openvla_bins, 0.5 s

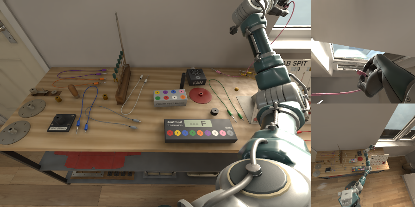R 510 -368 544, 97 19 13, 15 -95 26, 1, tips 19 34 106, 19 56 107, 7 45 62, -10 43 55, -22 42 51. Base. Camera 594, 0 -65 -76

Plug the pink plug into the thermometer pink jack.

128 128 127 128 128 128 0 128 128 128 128 128 128 128 128 128 128 128 128 128 128 128 128 128 128
